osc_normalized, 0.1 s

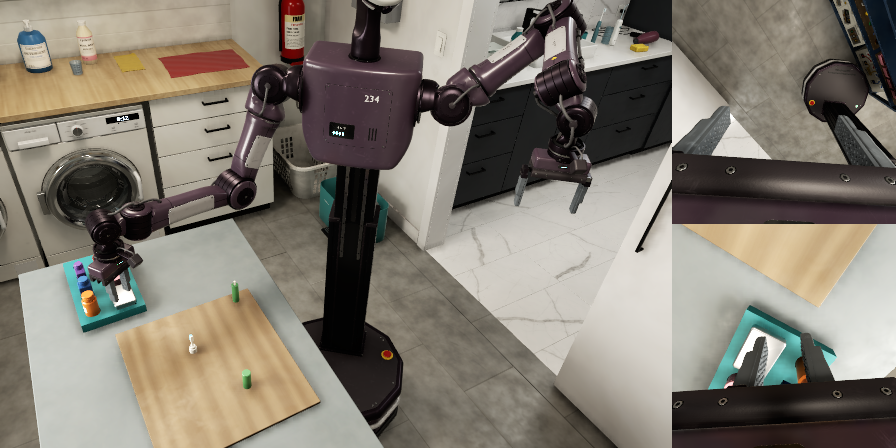R 453 -537 111, 0 0 -100, 97 -25 0, 34. L 309 451 451, 0 0 -100, 0 -100 0, 110. Base. Camera 1331 112 1085, -79 -10 -60, -16 99 5

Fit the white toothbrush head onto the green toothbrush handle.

[0.041, 0.144, -0.011, 0.000, 0.000, 0.000, 0.38, 0.000, 0.000, 0.000, 0.000, 0.000, 0.000, -1.00, 0.000, 0.000, 0.000]
